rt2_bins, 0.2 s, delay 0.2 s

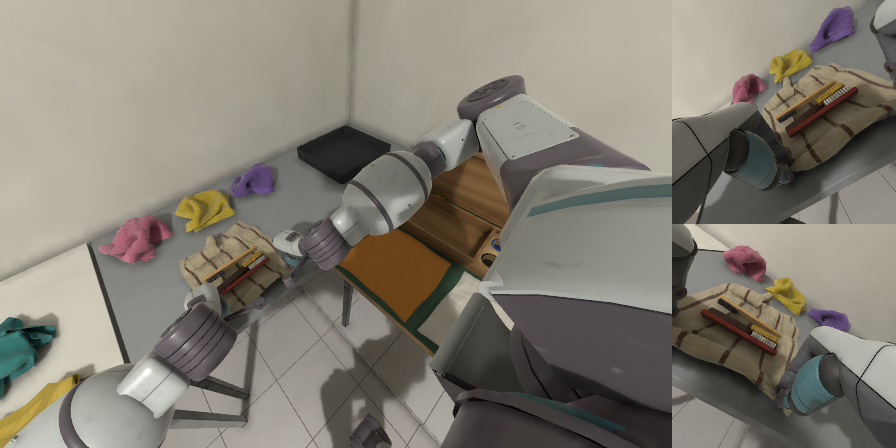R 538 -216 825, 10 0 -100, 100 0 10, 0, tips 19 47 154, 26 61 154, 6 61 155. L 537 1 827, 9 0 -100, -100 0 -9, 0, tips 20 -48 154, 32 -63 155, 5 -61 155. Base. Head -45 48. Camera 186 -56 1407, 47 -47 -74, -71 -71 0

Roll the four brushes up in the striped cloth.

0 128 128 128 128 128 128 183 127 106 131 128 148 130 128 140 128 128 128 128 128 128 128 179 127 149 131 128 109 130 127 112 129 128 128 128 128 128
